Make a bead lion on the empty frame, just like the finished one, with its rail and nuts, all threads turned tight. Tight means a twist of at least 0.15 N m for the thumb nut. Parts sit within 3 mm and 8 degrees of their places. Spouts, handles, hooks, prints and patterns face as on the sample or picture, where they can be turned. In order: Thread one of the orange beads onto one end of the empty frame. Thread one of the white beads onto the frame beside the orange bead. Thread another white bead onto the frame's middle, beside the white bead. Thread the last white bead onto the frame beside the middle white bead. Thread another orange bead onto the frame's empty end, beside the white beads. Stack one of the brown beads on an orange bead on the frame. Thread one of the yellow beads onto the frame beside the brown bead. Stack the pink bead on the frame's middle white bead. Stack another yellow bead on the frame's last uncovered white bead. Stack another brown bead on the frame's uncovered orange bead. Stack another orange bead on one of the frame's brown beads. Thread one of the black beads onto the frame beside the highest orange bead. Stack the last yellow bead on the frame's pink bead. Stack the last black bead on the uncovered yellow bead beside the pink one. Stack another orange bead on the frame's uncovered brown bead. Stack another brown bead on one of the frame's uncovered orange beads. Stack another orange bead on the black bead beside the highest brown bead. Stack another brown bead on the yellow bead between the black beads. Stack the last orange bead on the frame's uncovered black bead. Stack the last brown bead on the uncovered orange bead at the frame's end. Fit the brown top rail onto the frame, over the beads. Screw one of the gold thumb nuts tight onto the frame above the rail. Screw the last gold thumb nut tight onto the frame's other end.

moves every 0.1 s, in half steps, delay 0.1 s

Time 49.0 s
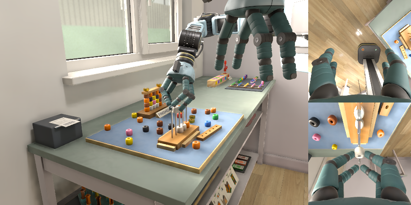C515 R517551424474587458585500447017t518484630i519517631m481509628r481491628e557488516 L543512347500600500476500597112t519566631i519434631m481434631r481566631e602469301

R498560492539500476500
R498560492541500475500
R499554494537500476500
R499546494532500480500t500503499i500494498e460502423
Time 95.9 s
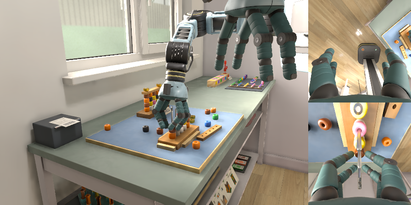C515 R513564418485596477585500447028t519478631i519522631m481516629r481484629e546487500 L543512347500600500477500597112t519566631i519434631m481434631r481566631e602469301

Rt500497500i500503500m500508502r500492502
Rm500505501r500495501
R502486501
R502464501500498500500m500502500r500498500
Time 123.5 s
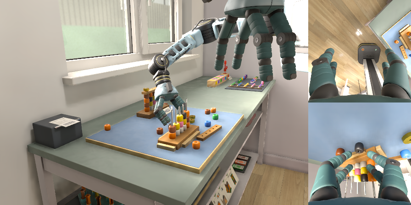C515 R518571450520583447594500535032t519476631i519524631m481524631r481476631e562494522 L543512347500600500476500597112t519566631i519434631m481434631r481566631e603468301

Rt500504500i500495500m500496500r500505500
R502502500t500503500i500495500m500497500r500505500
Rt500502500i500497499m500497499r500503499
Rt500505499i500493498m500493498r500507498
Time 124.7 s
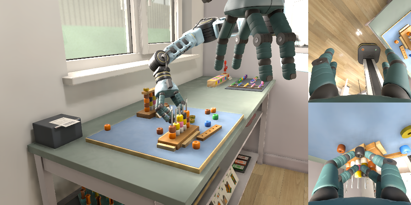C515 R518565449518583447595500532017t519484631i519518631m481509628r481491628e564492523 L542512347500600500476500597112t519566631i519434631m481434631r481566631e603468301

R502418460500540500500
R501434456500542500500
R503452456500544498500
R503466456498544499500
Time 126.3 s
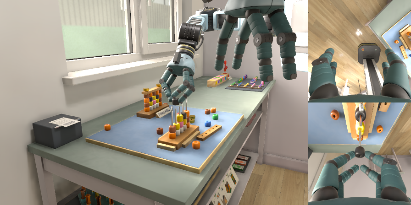C515 R517543425471583452585500448017t519484631i519518631m481509628r481491628e561481521 L543512347500600500477500597112t519566631i519434631m481434631r481566631e603468301

hold
hold
R502508501
R500516502
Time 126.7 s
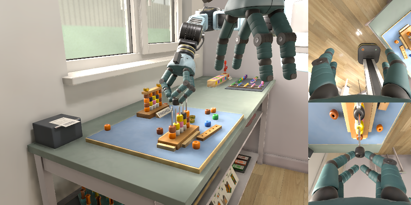C515 R517543424470583452585500447017t519484631i519518631m481509628r481491628e561482520 L543512347500600500476500597112t519566631i519434631m481434631r481566631e603468301

R500522502
R500526502
R502532500503500497500
R502540500509500494500
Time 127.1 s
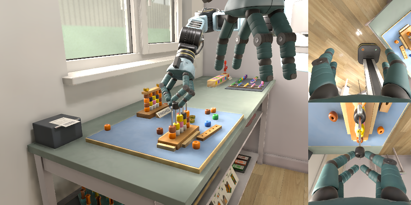C515 R517548425471583453585500447017t519484631i519518631m481509628r481491628e560483520 L543512347500600500476500597112t519566631i519434631m481434631r481566631e603468301

R500546498514500490500
R501550496518500489500t500504498i500494498
R500544498516500490500t500501500i500498500
R501532498511500493500t500499500i500501500m500501500r500499500
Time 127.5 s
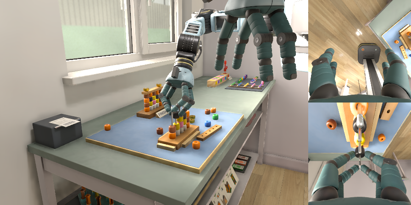C515 R517556424476589460585500447018t519484631i519518631m481509628r481491628e556484515 L543512347500600500476500597112t519566631i519434631m481434631r481566631e603468301

R502518500t500497500i500503500m500503500r500497500
R502506500502500500500t500495500i500505500m500506501r500494501
Rt500492500i500508500m500512502r500488502
Rt500494500i500505500m500512502r500488502
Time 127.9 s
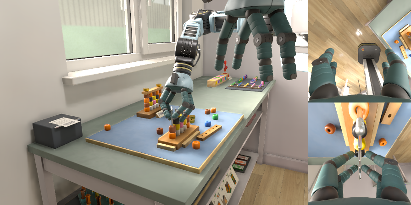C515 R517558424477590462585500447025t519480631i519521631m481513629r481487629e554485513 L543512347500600500477500597112t519566631i519434631m481434631r481566631e603468301

Rm500510502r500490502
hold
R502488501
R502466501m500502500r500498500e502482500
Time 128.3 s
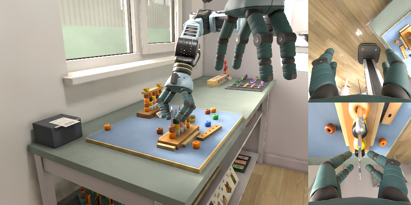C515 R517558424477590463585500447034t519475631i519525631m481524631r481476631e554484513 L543512347500600500476500597112t519566631i519434631m481434631r481566631e603468301

R495436503500502500500
R485406508500504500500m500501500r500499500
R462414520499510502500
R433452535497516503500
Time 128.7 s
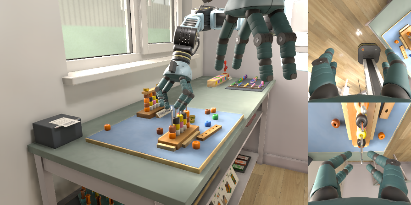C515 R515547425476590463584500446034t519475631i519525631m481525631r481475631e556481514 L543512347500600500477500597112t519566631i519434631m481434631r481566631e603468301

R407498548495524503500
R394528555495526503500
R390542556495528505500
R393548558496528507500e486518485
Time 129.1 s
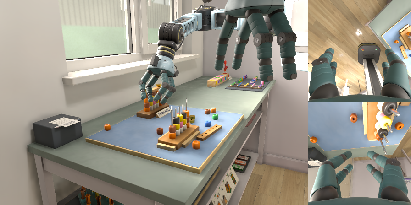C515 R500546433471588464577499436034t519475631i519525631m481525631r481475631e557481516 L542512347500600500476500597112t519566631i519434631m481434631r481566631e603468301

R393550558496528507500e483518480
R393550558496528507500e479520474
R393552558496528507500e476526469
R392550556496528507500e472528462
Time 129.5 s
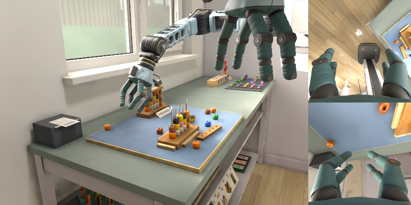C515 R478556443461586467564499423034t519475631i519525631m481525631r481475631e553485511 L543512347500600500476500597112t519566631i519434631m481434631r481566631e603468301

R398548554496528509500
R405544550498526509500
R422538542498522507500
R440528531500516506500
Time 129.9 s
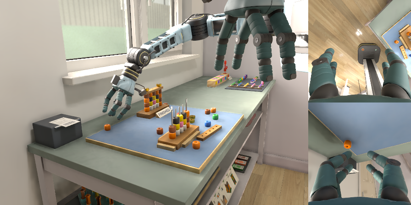C515 R463563451455584471553499415034t519475631i519525631m481525631r481475631e550489506 L542512347500600500477500597112t519566631i519434631m481434631r481566631e603468301

R460520520499512504500
R476512512
R489506507
R497502503
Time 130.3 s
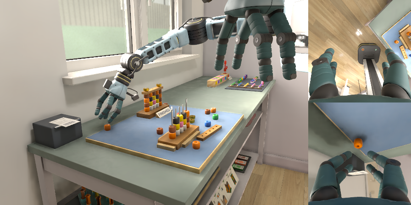C515 R455566455451583473548500412034t519475631i519525631m481525631r481475631e547493501 L543512347500600500477500597112t519566631i519434631m481434631r481566631e603468301

hold
hold
hold
R502510501
R502522501
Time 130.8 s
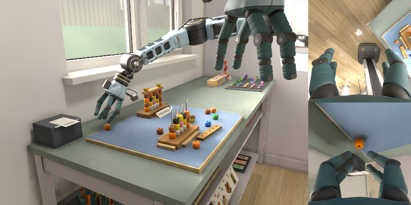C515 R455567455451583473548500412034t519475631i519525631m481525631r481475631e547494501 L543512347500600500476500597112t519566631i519434631m481434631r481566631e603468301

R502530501
R502530500t500505500i500495500m500496500r500505500
R504526499
R502518500i500495500m500496500
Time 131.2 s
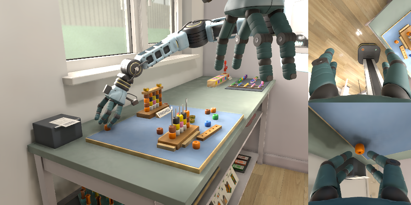C515 R455572455451583473548500412030t519477631i519524631m481523631r481477631e547496499 L542512347500600500476500597112t519566631i519434631m481434631r481566631e603468301

Rt500505500i500495500m500496500r500505500
Ri500495500m500496500r500505500
Rt500504500i500495500m500496500
Rt500501500i500498500m500499500r500501500
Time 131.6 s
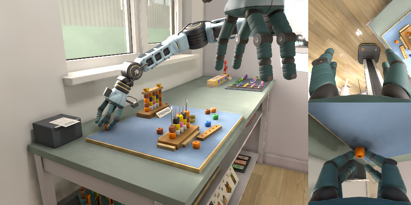C515 R455573455451583473548500412020t519482631i519519632m481518631r481484631e547497499 L543512347500600500477500597112t519566631i519434631m481434631r481566631e603468301

Rt500504499i500493498m500496499r500504499
Rt500505498i500491497m500494498r500506498
R507488496t500507498i500490497m500493498r500508498
R517468492500498502500r500506498
R536448479500492502500
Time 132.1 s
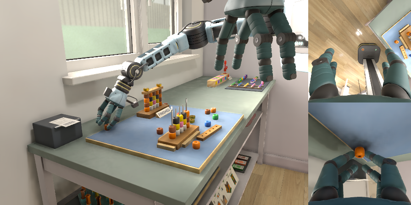C515 R456572454451583473548500412019t519483631i519518631m481512629r481490629e547496500 L542512347500600500476500597112t519566631i519434631m481434631r481566631e603468301

R565438461500484500500r500501499
R588438447500478500500
R602440438500474500500
R607442434500472498500
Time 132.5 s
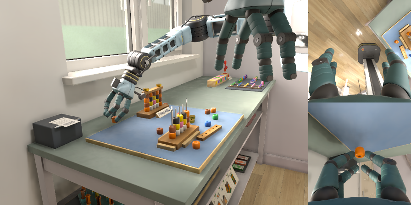C515 R466563448453583469555501417019t519483631i519518631m481511629r481491628e550491506 L543512347500600500476500597112t519566631i519434631m481434631r481566631e603468301

R609442434500472498500e522468532
R611444433500470498500
R611444433500470498500
R611444433500470498500
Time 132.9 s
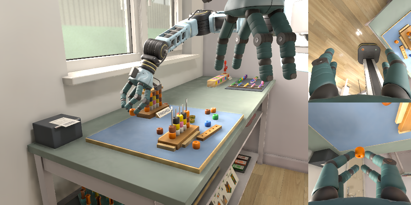C515 R486552436459583462569501428019t519483631i519518631m481511629r481491628e555484514 L543512347500600500476500597112t519566631i519434631m481434631r481566631e603468301

R609444434500472498500
R605446435500472500500
R599450440500474500500
R584458448500478498500e499480494
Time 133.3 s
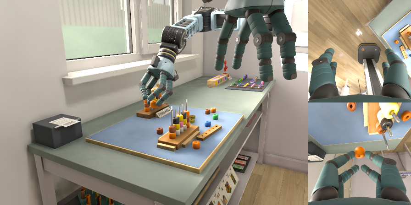C515 R504543425465583456580501440019t519483631i519518631m481511629r481491628e557481516 L543512347500600500476500597112t519566631i519434631m481434631r481566631e603468301

R566470461500482498500
R547484472500488498500
R529496483500492498500
R516500490
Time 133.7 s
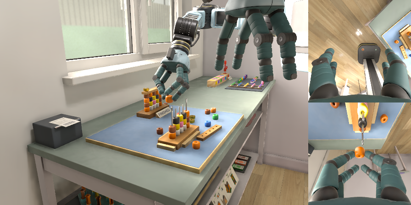C515 R513539420469583453584501446019t519483631i519518631m481511629r481491628e557479516 L543512347500600500476500597112t519566631i519434631m481434631r481566631e603468301

hold
R504500499500498500500
hold
hold
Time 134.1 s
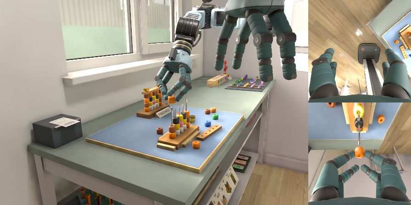C515 R514539419471583453585500447019t519483631i519518631m481511629r481491628e557479515 L543512347500600500477500597112t519566631i519434631m481434631r481566631e603468301

hold
R500506502
R500516502
R500524502
R502530500
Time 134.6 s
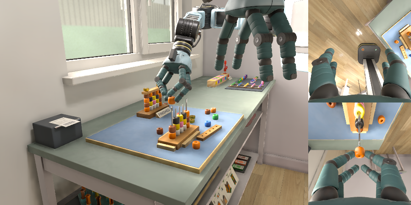C515 R514541419471583453585500447019t519483631i519518631m481511629r481491628e557480515 L543512347500600500476500597112t519566631i519434631m481434631r481566631e603468301

R502542500507500496500
R501554498515500492500
R499564496520500489500
R499564496519500487500t500504499i500492497e468502454
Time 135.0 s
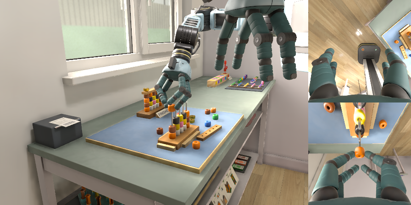C515 R514547419472585455585500447019t519483631i519518631m481511629r481491628e555481513 L543512347500600500476500597112t519566631i519434631m481434631r481566631e603468301

R500552498516500490500t500501500i500497499e473504459
R501538498511500493500t500499500i500501500m500501500r500499500
R502520500t500497500i500503500m500504500r500497500
Rt500495500i500505500m500506501r500494501
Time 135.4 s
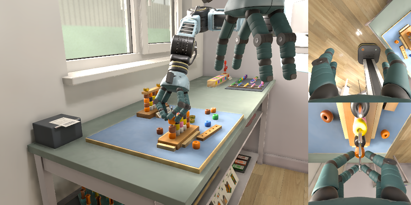C515 R514558419478591465585500448021t519482631i519519631m481511629r481491628e550482506 L543512347500600500477500597112t519566631i519434631m481434631r481566631e603468301

Rt500492500i500508500m500511502r500488502
Rt500495500i500505500m500510502r500488502
Ri500502500m500508502r500490502
Rm500505501
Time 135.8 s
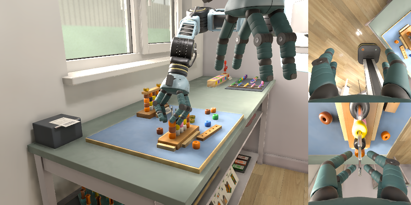C515 R514558419478591465585500447034t519475631i519526632m481521631r481480630e550483506 L543512347500600500476500597112t519566631i519434631m481434631r481566631e603468301

R503488503r500496501
R509470510m500502500
R523462533500498500500
R544470567500494500500
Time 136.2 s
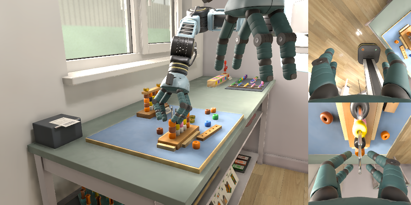C515 R514557419478591465585500447034t519475631i519525632m481524631r481476631e550482507 L542512347500600500476500597112t519566631i519434631m481434631r481566631e603468301

R561486596499490502500
R569498613499488502500
R574508616496488501500
R574516614498488500500
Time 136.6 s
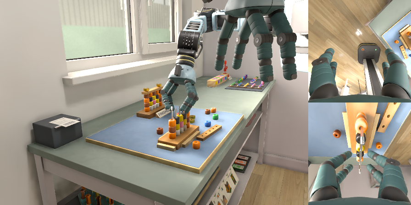C515 R522553433479591463587501451034t519475631i519525632m481525631r481475631e562483521 L543512347500600500476500597112t519566631i519434631m481434631r481566631e603468301

R574524614498488500500
R574528614498486500500
R574530614498486500500
R576530613498488500500e670536528
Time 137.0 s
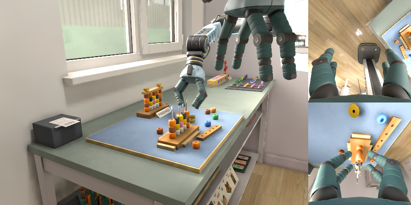C515 R534556452481590460591501458034t519475631i519525632m481525631r481475631e586490536 L543512347500600500476500597112t519566631i519434631m481434631r481566631e603468301

R574532614498488500500e667530510
R574530614498488500500e661522493
R571530610500488500500e644514481
R567526603500490500500e623504473
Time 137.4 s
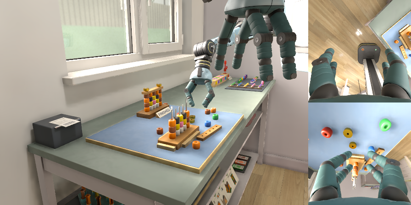C515 R546561472483589457593501464034t519475631i519525632m481525631r481475631e615495540 L543512348500600500476500597112t519566631i519434631m481434631r481566631e602468301

R559524586500490498500e590502473
R546518567
R530512546500494498500
R519508528
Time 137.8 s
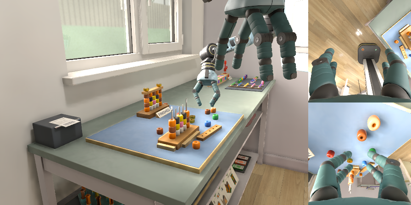C515 R555565487485588455595500469034t519475631i519525632m481525631r481475631e633496536 L543512347500600500476500597112t519566631i519434631m481434631r481566631e602468301

R510504516500498500500
hold
hold
hold
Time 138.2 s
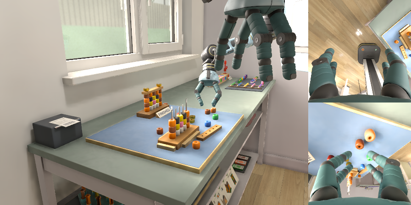C515 R558567491486588455596500471034t519475631i519525632m481525631r481475631e636496535 L543512347500600500477500597112t519566631i519434631m481434631r481566631e602468301

hold
R502510500
R504522499
R504532499
R504532499t500505500i500494500m500495500r500505500
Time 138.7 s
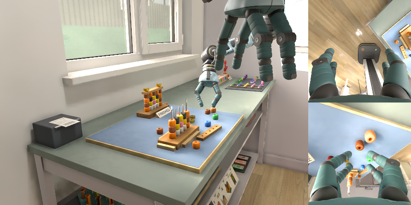C515 R558569491486588455596500471034t519475631i519525632m481525631r481475631e635496535 L543512347500600500477500597112t519566631i519434631m481434631r481566631e602468301

R502526500
R500518500t500506500i500494500m500495500r500505500
Rt500506500i500494500m500495500r500505500
Rm500495500r500505500
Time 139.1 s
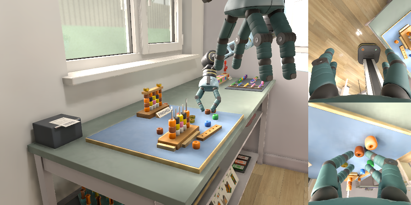C515 R558573491486588455596500471023t519481631i519520632m481520631r481480631e633496536 L543512348500600500476500597112t519566631i519434631m481434631r481566631e602468301

R502500500t500503499i500494498m500495499r500505499
Rt500505497i500490496m500492497r500508497
hold
Rt500507498i500490497m500494498r500506498
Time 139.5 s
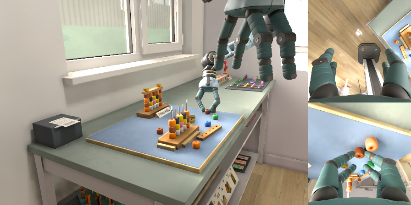C515 R558574491486588455596500471017t519483631i519517631m481514630r481486630e633496536 L543512347500600500476500597112t519566631i519434631m481434631r481566631e602468301

R499486496
R495466487500502500500t500506499e506502499
R481446466500506500500e490504502
R464434437500510500500e466504513
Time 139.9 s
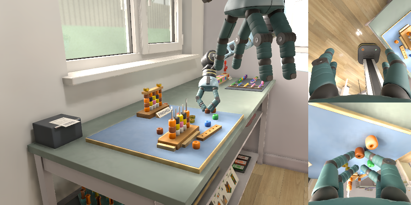C515 R557571490486588455595500470017t519484631i519517631m481509628r481491628e633496536 L543512348500600500476500597112t519566631i519434631m481434631r481566631e602468301

R449430412500512500500e431504521
R440432400500514500500e403500526
R439434394500516500500e382494523
R439434394499516502500e372488515
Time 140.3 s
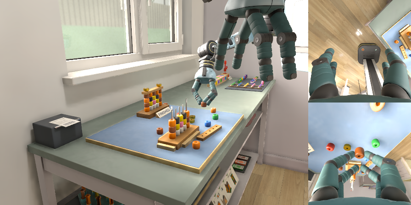C515 R550561478484589456594500465017t519483631i519517631m481509628r481491628e624496538 L543512347500600500476500597112t519566631i519434631m481434631r481566631e602468301

R438434392499516502500e356482503
R438434392499516502500
R439436396498516500500
R443440403498516500500
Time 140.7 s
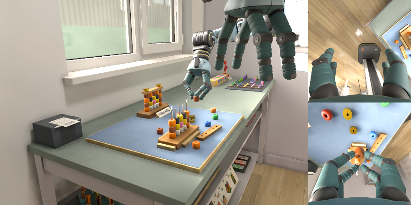C515 R537548457479589459589500455017t519483631i519517631m481509628r481491628e594491539 L543512348500600500477500597112t519566631i519434631m481434631r481566631e602468301

R450450416498514500500
R463462433498510500500
R476476454498506500500
R487490472498504500500
